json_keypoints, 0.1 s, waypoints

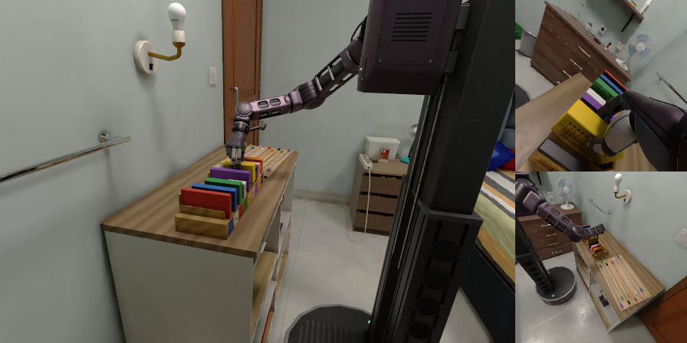R 475 -106 908, -4 10 -99, -2 99 10, 29, tips 12 17 104, 20 59 105, 5 59 105, -9 36 47, -19 35 43. Base. Camera 184 752 1214, 24 -91 -34, -96 -26 3
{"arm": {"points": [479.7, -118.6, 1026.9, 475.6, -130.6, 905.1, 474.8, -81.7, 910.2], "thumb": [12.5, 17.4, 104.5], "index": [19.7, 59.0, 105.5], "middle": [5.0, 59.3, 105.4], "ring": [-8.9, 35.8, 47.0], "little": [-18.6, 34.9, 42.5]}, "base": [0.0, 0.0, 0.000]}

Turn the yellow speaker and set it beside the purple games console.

{"arm": {"points": [479.9, -120.8, 1022.1, 475.8, -123.3, 900.9, 475.1, -88.6, 905.3], "thumb": [13.1, 35.5, 100.2], "index": [18.8, 50.4, 103.5], "middle": [4.5, 50.9, 102.1], "ring": [-8.1, 35.2, 46.9], "little": [-17.8, 34.1, 44.1]}, "base": [0.0, 0.3, 0.000]}
